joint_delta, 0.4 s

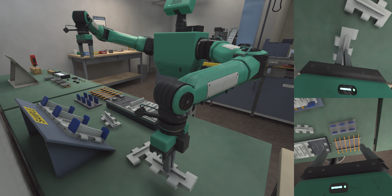R joints 114 56 -96 97 -75 102 -138, 577 -342 308, 0 0 -100, 0 -100 0, 110. L joints 87 38 -92 53 -90 85 -73, 765 401 80, 1 0 -100, -100 -2 -1, 5. Torso joints 604. Base. Camera 1035 563 409, -69 -62 -38, -66 75 0

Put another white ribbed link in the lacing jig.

R505499496498502499499500 L556531491683519543795495 T498 B500500500
